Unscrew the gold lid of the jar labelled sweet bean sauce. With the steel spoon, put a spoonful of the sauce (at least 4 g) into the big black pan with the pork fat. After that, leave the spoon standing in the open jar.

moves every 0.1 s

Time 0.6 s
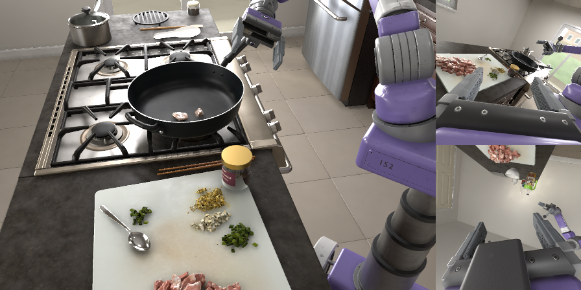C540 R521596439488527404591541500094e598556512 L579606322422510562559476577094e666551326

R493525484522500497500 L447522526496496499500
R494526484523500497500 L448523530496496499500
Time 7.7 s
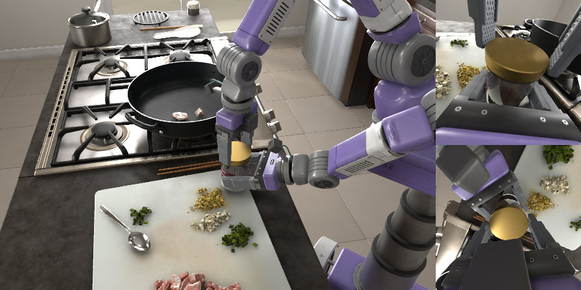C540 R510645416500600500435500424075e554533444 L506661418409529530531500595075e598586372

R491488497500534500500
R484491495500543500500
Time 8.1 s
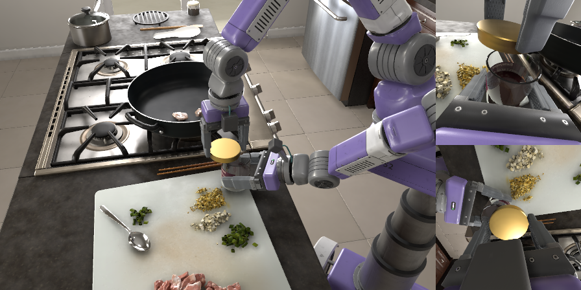C540 R502642414500600500402500483075e553534441 L506661418409529530531500595075e598586372

R473504491500552500500
R473507492500552500500
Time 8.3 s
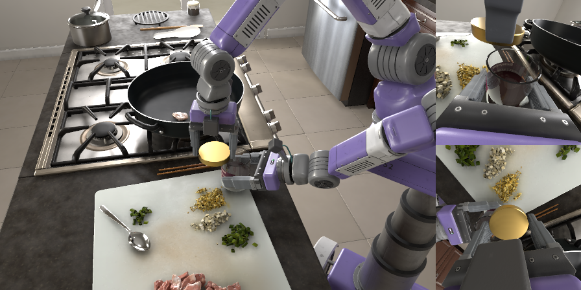C540 R496643412500600500403500523075e550536437 L506661418409529530531500595075e598586372

R473509492500552500500
R473512491500552501500e486519474
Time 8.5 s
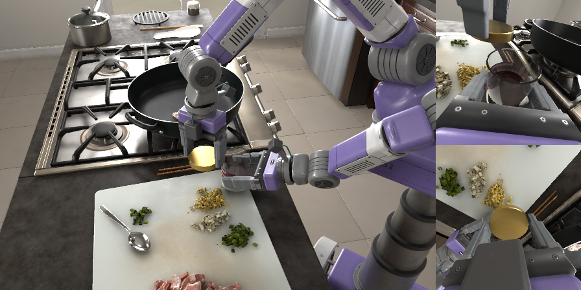C540 R490645410500600500419500559075e547540432 L506661418409529530531500595075e598586372

R472515491500552501500
R472517491500552500500
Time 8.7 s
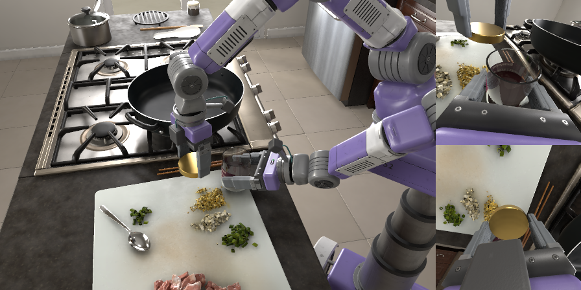C540 R484649408500600500449500586075e544545426 L506661418409529530531500595075e598586372

R473520492500552500500
R475523493500552501500
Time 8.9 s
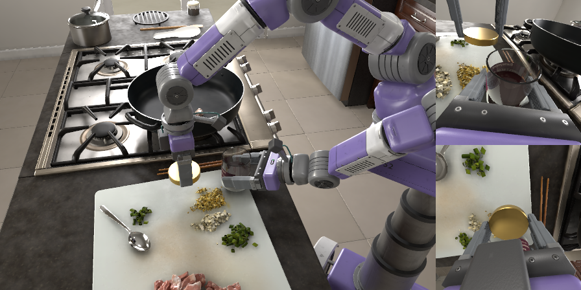C540 R478654406501600500487500599075e540552421 L506661418409529530531500595075e598586372

R478524493500549501500
R484525495500543501500
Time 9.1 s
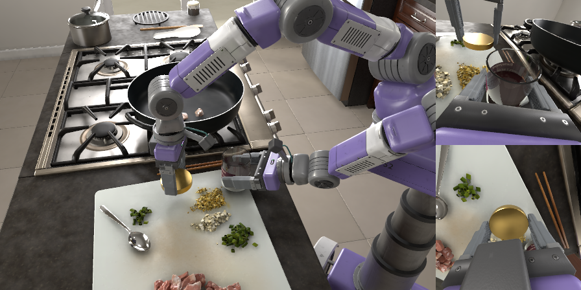C540 R473659405500600500523500597075e537560417 L506661418409529530531500595075e598586372

R490525497500536501500
R495522499500525500500
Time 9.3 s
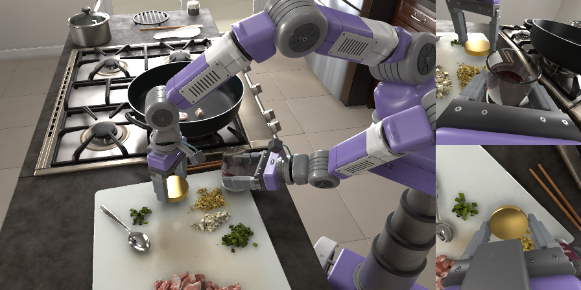C540 R472665404500600500546500589075e535565414 L506661418409529530531500595075e598586372

R499517500500514500500
R500511500500506500500
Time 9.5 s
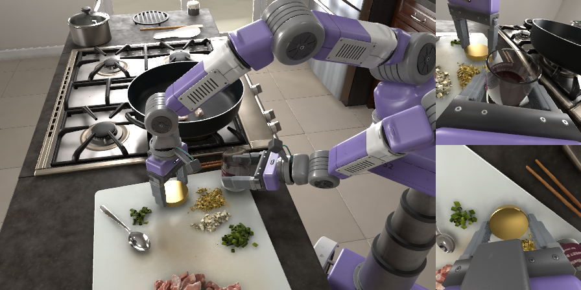C540 R472668404500600500553500585075e534568413 L506661418409529530531500595075e598586372

R501506500500502500513
R500503500
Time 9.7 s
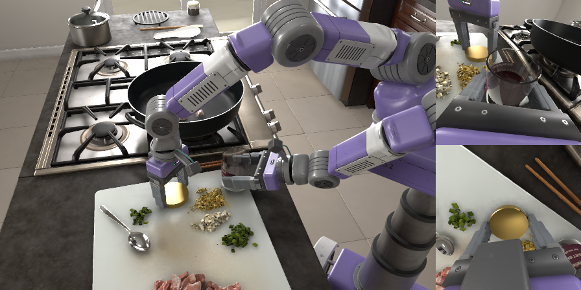C540 R472669404500600500554500584075e534569413 L506661418409529530531500595075e598586372

hold
hold
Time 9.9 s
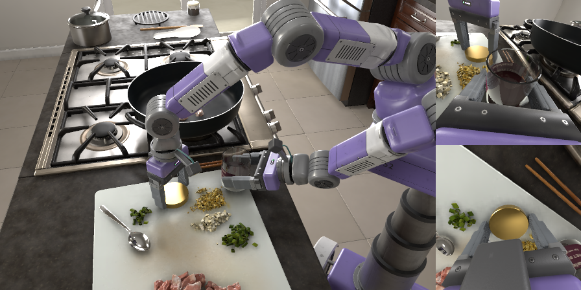C540 R472669404500600500554500584086e534569413 L506661418409529530531500595075e598586372

hold
hold
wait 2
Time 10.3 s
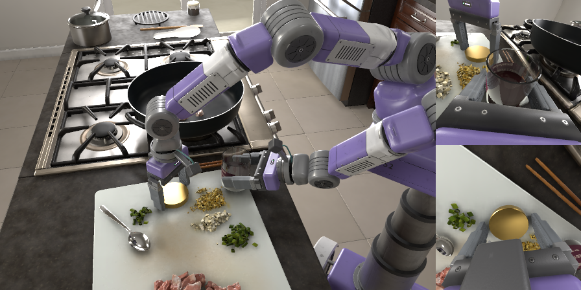C540 R472669404500600500554500584088e534570413 L506661418409529530531500595075e598586372

R500495500
R500489500499500500460
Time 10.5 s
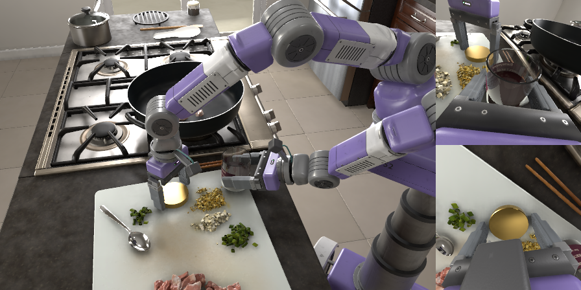C540 R472668404500600500554500584088e534569413 L506661418409529530531500595075e598586372

R496482498498501502460
R491477494496502504460
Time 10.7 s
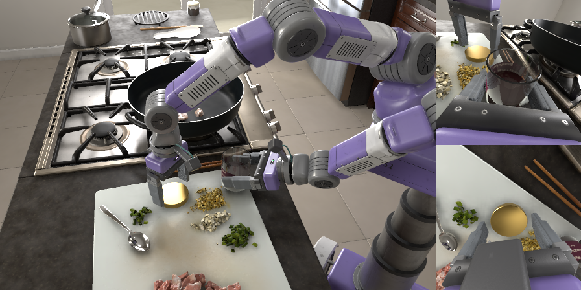C540 R471666404500600499554501584088e535567414 L506661418409529530531500595075e598586372

R483476488492503506500
R476478482487505509460
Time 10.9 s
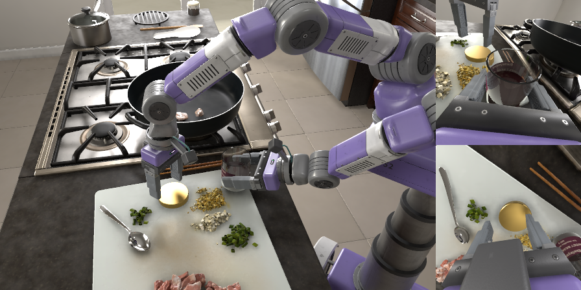C540 R469660402496600495556506583067e535564415 L506661418409529530531500595075e598586372

R471482479485506511462
R469486478484506511500
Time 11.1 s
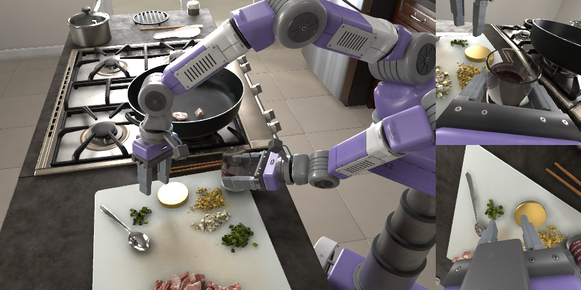C540 R461655397485597482559523578048e535563418 L506661418409529530531500595075e598586372

R470491478483506510500
R472494481485506510500
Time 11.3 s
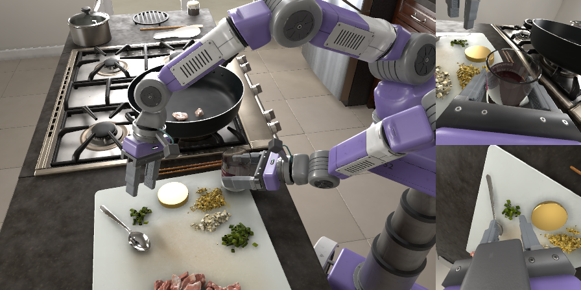C540 R456653393479594474559533573043e533564421 L506661418409529530531500595075e598586372

R479498486489504507500
R487500490492502504500
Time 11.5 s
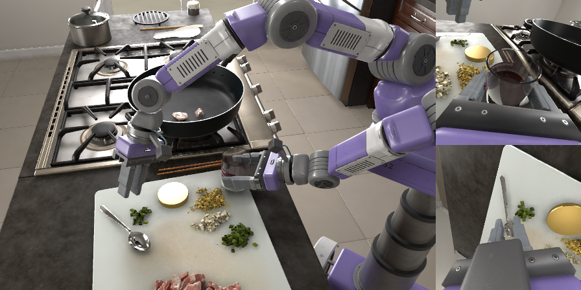C540 R449652388471589464560546566021e532566423 L506661418409529530531500595075e598586372

R494500496496501503500
R498500499
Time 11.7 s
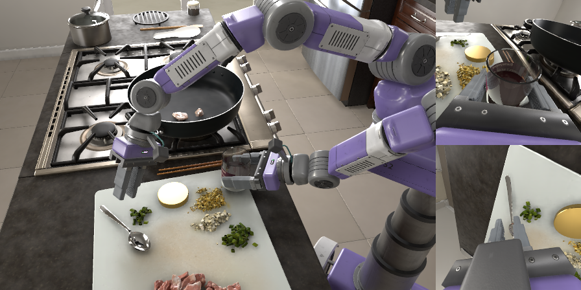C540 R448652387469587461559550563021e531567424 L506661418409529530531500595075e598586372

hold
hold
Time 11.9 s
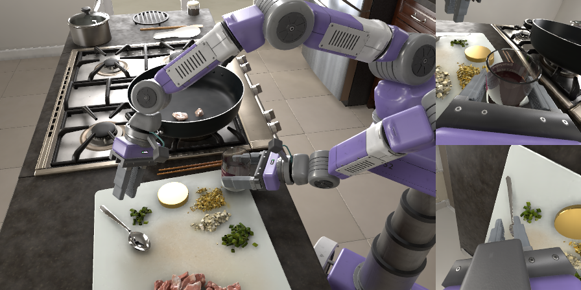C540 R448652387468587461559550563021e531567424 L506661418409529530531500595075e598586372

R499505498
R497511495
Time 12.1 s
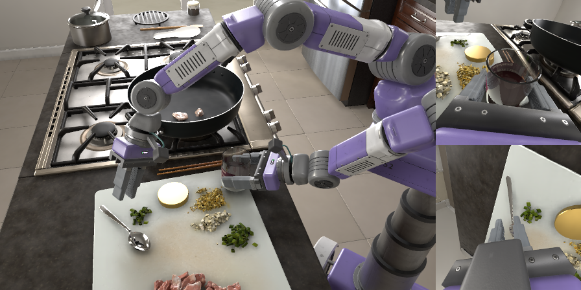C540 R447653387468587461559550563021e531567424 L506661418409529530531500595075e598586372

R494518492
R492522490
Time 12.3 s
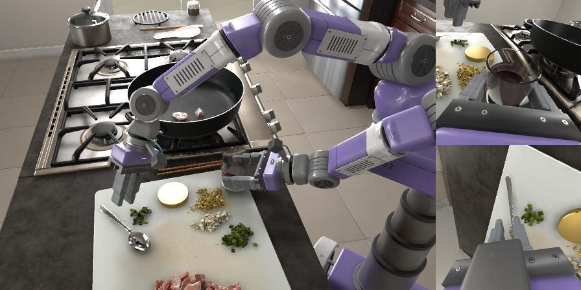C540 R446656385468587461559550563021e530572423 L506661418409529530531500595075e598586372

R493521490
R494517492
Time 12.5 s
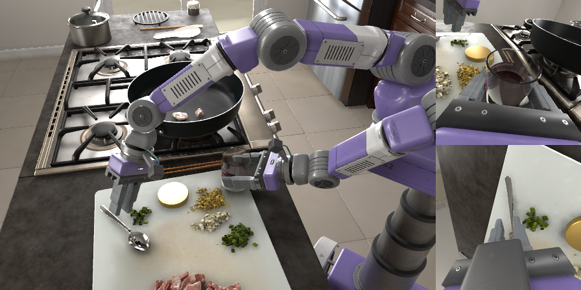C540 R445660383468587461559550563021e529577421 L506661418409529530531500595075e598586372

R494513494
R495511496
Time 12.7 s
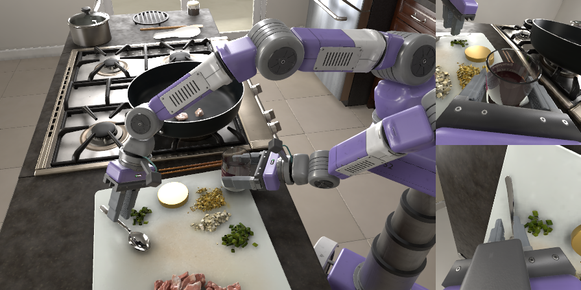C540 R443664382468587461559550563021e528582420 L506661418409529530531500595075e598586372

R497508497
R498506497
